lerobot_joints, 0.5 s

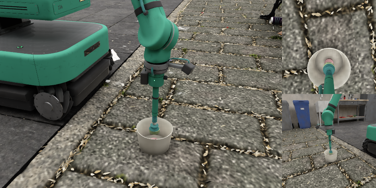R joints 25 61 21 68 -9 34 -34, 599 -250 64, -1 0 -100, 0 -100 0, 0. Torso joints 50. Camera 740 -859 545, -25 83 -49, 96 29 0
{"j1.pos": 24.8, "j2.pos": 61.0, "j3.pos": 21.4, "j4.pos": 68.3, "j5.pos": -8.9, "j6.pos": 34.5, "j7.pos": -33.6, "grip.pos": 0, "t1.pos": 49.9}

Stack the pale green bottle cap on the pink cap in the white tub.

{"j1.pos": 24.9, "j2.pos": 65.7, "j3.pos": 21.5, "j4.pos": 64.8, "j5.pos": -8.4, "j6.pos": 32.6, "j7.pos": -33.2, "grip.pos": 0, "t1.pos": 50.0}
